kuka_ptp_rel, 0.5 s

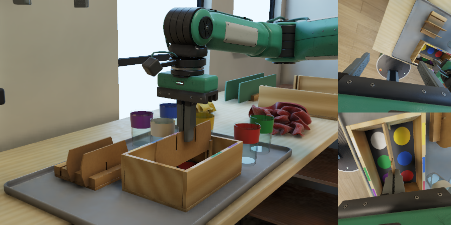R joints 80 44 -79 116 85 -97 -5, 509 -171 106, 0 -1 -100, 97 -23 0, 2. L joints 120 24 -97 84 116 -98 59, 602 92 355, 0 0 -100, 0 -100 0, 110. Torso joints 544. Base. Camera 255 534 331, 37 -90 -23, -92 -38 1

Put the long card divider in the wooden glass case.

R: PTP_REL {A1 -3.36, A2 0.18, A3 -1.82, A4 -0.40, A5 -4.00, A6 2.80, A7 -0.63}
R: GRIP(0.0)
